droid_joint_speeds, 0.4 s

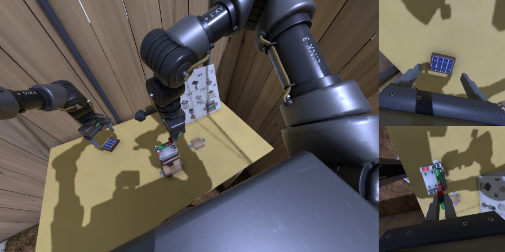R joints 121 12 -107 126 -64 18 -72, 394 -86 241, 0 0 -100, 100 10 0, 13. L joints 102 11 -139 68 -49 28 -159, 643 224 84, 0 0 -100, -76 65 0, 96. Torso joints 791. Base. Camera 121 -31 632, 58 -25 -77, -40 -92 0

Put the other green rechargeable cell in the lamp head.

[-0.02, -0.23, 0.04, 0.03, 0.08, -0.06, 0.25, 1.00, 0.00, -0.01, 0.00, 0.00, 0.00, 0.01, 0.00, 0.13, -0.002, 0.000, 0.000, 0.000]
